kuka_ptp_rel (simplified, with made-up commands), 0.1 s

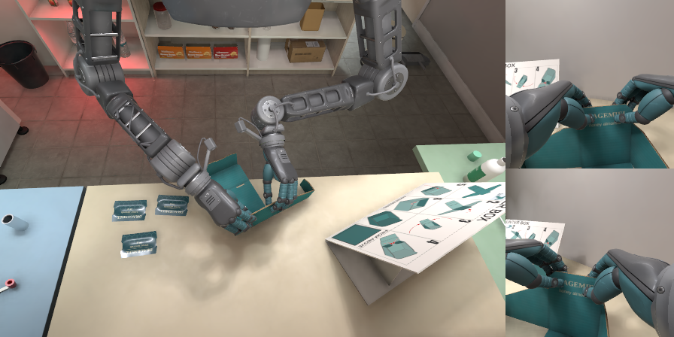R joints -3 24 -33 111 38 -31 14, 437 8 138, 8 62 -78, 88 32 34, 0, tips 17 40 123, 21 54 125, 5 52 124, -12 50 122. L joints 11 33 -71 121 -44 -84 121, 402 59 141, 55 -28 -78, -75 -57 -33, 4, tips 17 -51 121, 21 -70 125, 5 -68 125, -12 -69 122. Torso joints 527. Camera 660 -44 745, -51 10 -86, 9 99 7

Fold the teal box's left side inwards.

R: SET_index({index_x -0.6, index_y -1.5, index_z 0.3})
R: SET_middle({middle_x -0.1, middle_y -0.9, middle_z -0.2})
R: SET_ring({ring_x 0.3, ring_y -0.9, ring_z -0.1})
L: PTP_REL {A1 0.55, A2 2.18, A3 -0.21, A4 1.64, A5 1.13, A6 1.32, A7 -2.23}
L: GRIP(32.0)
L: SET_thumb({thumb_x -0.5, thumb_y 14.2, thumb_z 1.0})
